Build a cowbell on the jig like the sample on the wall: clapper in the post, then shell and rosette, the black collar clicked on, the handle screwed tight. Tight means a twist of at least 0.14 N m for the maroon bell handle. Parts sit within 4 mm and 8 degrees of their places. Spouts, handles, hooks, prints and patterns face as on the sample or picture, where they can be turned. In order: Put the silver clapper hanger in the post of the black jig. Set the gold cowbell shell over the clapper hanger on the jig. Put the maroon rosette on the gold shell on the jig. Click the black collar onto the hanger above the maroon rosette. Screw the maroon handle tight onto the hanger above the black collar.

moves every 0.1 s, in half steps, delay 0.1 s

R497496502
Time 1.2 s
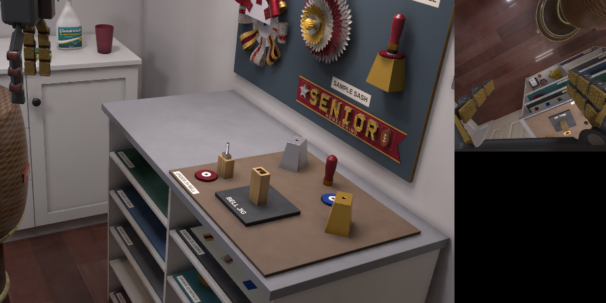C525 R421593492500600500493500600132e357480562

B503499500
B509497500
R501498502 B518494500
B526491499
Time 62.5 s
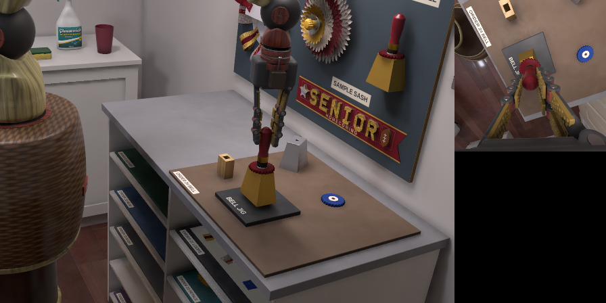C525 R533631551501600501600499497025e446501558

R494498499499604503500
R496500498499606503500
R497498499499606503500
R497498499498604501500
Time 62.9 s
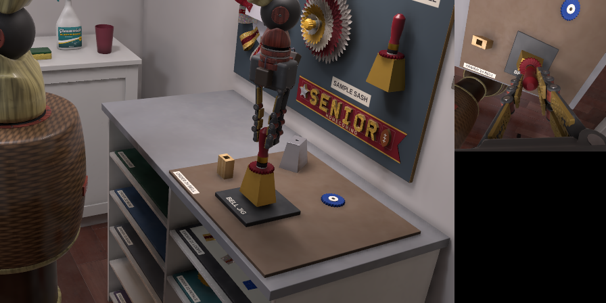C525 R532631551500600500568500427025e446501558

R497500499500604500500
R497500499500598500500
R497498499500562500500
hold
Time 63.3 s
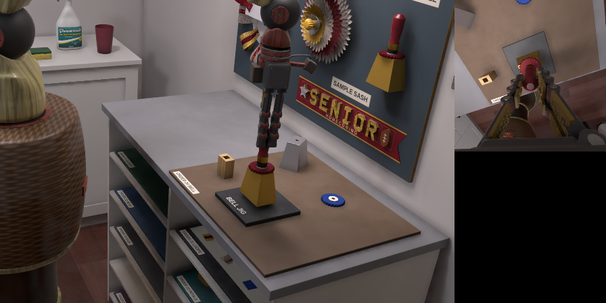C525 R532631551500600500510500401025e446501558

R497498499500504500500
hold
hold
R499500498500500500510
hold
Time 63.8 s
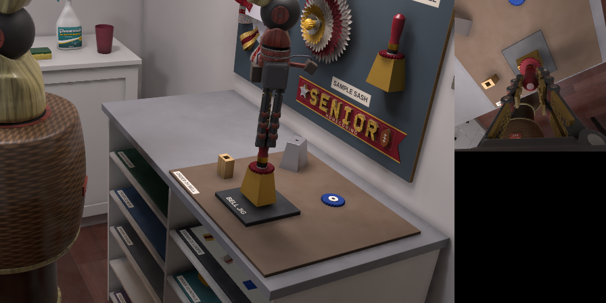C525 R532631551501600500508500400025e446501558

hold
hold
R497496499
hold
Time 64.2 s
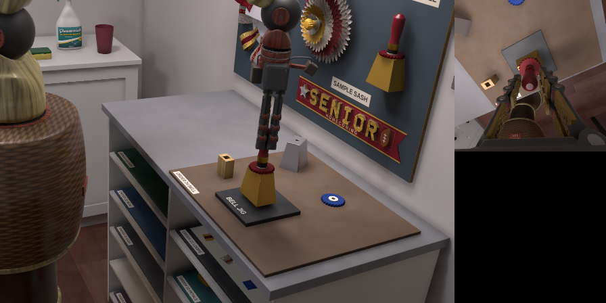C525 R532632551500600500508500400036e447501558

R497494499500492500500
R499496498500456500500
R499496498500416500500
R497498499500398500500
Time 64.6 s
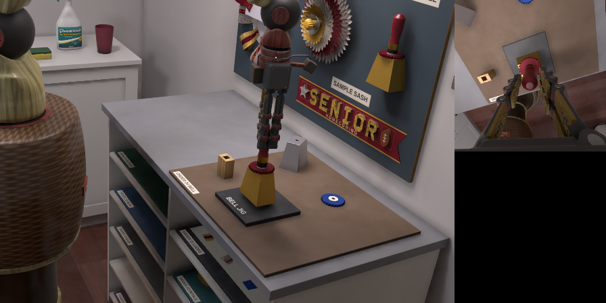C525 R532631551500600500540500408036e447501558

R497496499500396500500
R497496499500396500500
R498496501500394500500
R498496501500394500500
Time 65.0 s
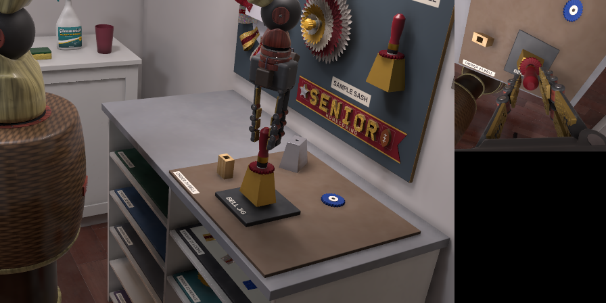C525 R532631551500600500593500463036e446501558

R497496499500394500500
R499496498500394500500
R499498498500396500500
R497498499500396500500
